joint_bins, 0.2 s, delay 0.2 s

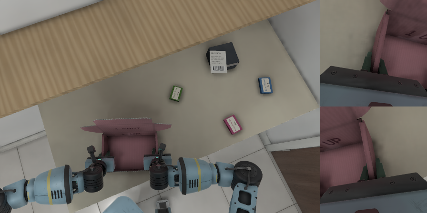R joints 69 37 -83 123 21 -90 90, 419 -135 26, 48 -4 -88, -13 -99 -3, 14. L joints 94 31 -107 115 34 -72 92, 450 91 25, 46 -7 -89, -14 -99 1, 14. Torso joints 438. Base. Camera 365 -133 1069, 24 -5 -97, -18 -98 1

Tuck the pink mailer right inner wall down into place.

128 129 128 128 128 129 128 73 128 128 128 128 128 128 128 74 128 128 128 128
